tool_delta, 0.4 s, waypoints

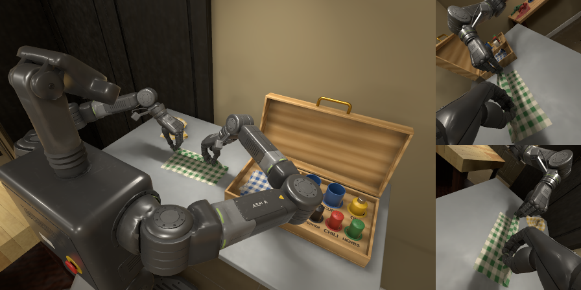R -31 636 717, 0 100 1, -85 -1 53, 0, tips 16 43 123, 24 57 125, 6 54 126, -10 43 56, -22 42 51. L -188 632 806, 0 100 0, -90 0 43, 0, tips 17 -41 124, 23 -58 125, 7 -50 127, -10 -43 56, -22 -42 51. Base. Camera 724, -1 62 79, 100 1 0

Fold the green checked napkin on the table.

R522500533500500497500t500509497i499496498m500494497r500500500l501499501 L529505532500500497500t499489496i500502500m499508496r500500500l500500500 B500500500
